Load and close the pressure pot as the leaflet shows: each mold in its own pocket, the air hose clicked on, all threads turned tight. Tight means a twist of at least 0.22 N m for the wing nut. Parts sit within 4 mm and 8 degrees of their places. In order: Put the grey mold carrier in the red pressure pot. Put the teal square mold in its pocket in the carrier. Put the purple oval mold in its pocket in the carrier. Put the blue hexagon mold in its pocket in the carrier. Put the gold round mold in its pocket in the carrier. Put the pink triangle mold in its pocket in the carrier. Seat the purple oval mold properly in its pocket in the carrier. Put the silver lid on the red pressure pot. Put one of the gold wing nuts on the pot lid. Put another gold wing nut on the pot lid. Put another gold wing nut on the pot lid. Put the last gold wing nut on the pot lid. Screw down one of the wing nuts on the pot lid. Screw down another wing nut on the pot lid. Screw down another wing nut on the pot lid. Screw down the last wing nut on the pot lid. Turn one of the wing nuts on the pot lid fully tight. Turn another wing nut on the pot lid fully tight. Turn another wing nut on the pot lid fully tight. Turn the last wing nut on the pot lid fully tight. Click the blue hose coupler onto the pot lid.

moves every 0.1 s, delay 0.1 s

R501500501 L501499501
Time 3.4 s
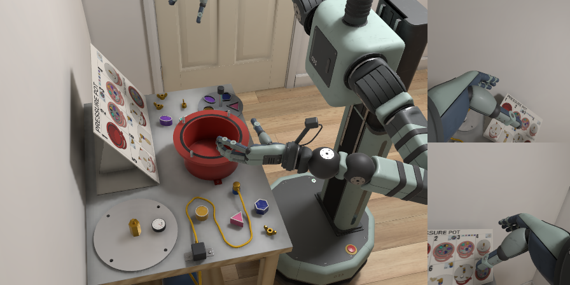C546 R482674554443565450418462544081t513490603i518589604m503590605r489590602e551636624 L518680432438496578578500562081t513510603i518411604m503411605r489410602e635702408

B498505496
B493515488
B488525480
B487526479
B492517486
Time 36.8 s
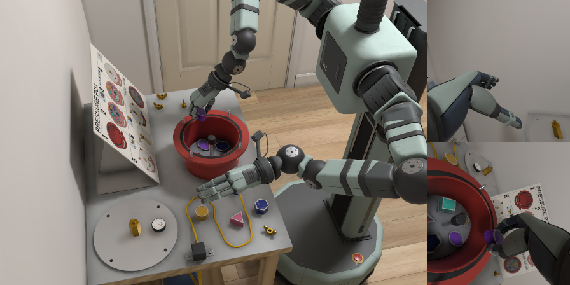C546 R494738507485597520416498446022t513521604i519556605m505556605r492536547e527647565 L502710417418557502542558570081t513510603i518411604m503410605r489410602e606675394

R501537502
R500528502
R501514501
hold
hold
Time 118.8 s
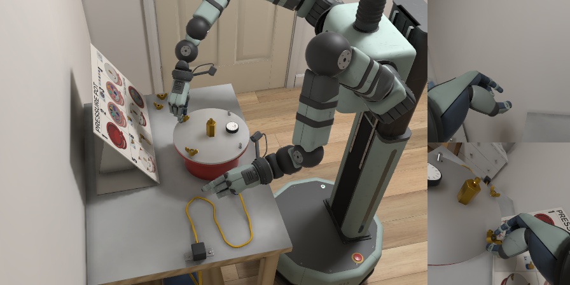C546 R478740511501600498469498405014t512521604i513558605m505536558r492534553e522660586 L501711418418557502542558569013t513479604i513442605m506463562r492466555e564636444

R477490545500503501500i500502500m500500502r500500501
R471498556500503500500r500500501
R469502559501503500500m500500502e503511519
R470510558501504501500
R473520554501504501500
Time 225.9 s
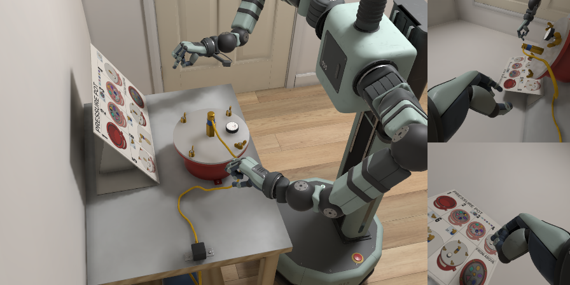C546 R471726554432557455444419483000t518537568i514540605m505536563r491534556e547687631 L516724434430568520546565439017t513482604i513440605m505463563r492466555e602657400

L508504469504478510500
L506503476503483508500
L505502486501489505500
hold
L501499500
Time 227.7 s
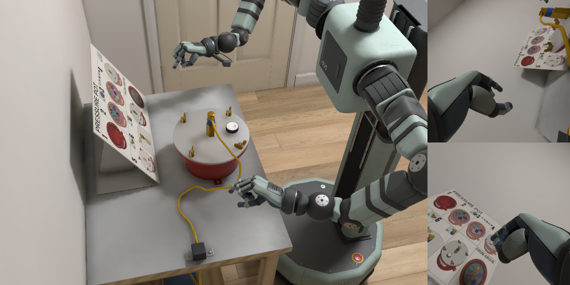C546 R471726554432557455444419483000t518537568i514540605m505536563r491534556e547687631 L518725421418557499552574458017t513482604i513440605m505463563r492466555e612670395

hold
hold
hold
hold
hold
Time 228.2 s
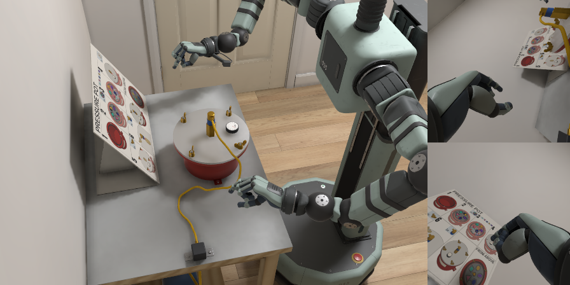C546 R471726554432557455444419483000t518537568i514540605m505536563r491534556e547687631 L518725421418557499552574458017t513482604i513440605m505463563r492466555e612670395

done
